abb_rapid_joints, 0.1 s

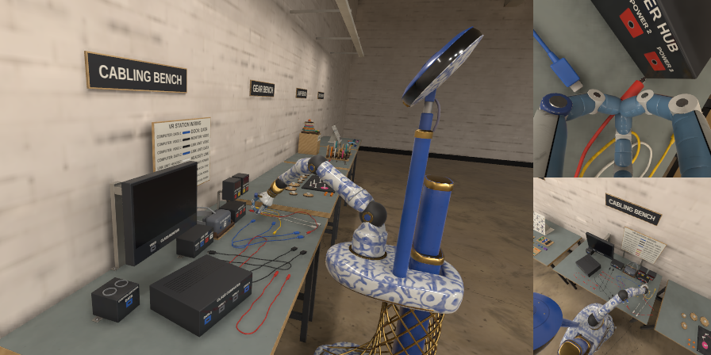R joints 24 56 -16 71 62 34 -9, 698 -318 41, 61 -1 -80, 31 -92 25, 0, tips 0 -9 133, 5 3 130, -7 6 134. Torso joints 529. Base. Camera 106 1380 702, 29 -93 -24, -95 -31 6
MoveAbsJ [23.9,56.2,-16.0,70.9,61.7,34.1,-9.3], vmax, fine, tool0;
g_MoveTo 0.0;
Set_thumb [0.0,-8.8,133.2];
Set_index [5.2,2.7,130.3];
Set_middle [-6.9,5.8,133.9];
Set_torso [528.7];
Set_base [0.0,0.0,0.0];

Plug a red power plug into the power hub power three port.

MoveAbsJ [22.0,58.5,-18.6,66.3,59.2,36.3,-3.1], vmax, fine, tool0;
g_MoveTo 23.4;
Set_thumb [0.0,13.9,111.9];
Set_index [-18.9,-11.2,103.1];
Set_middle [20.5,-12.2,100.0];
Set_base [0.0,0.2,0.0];
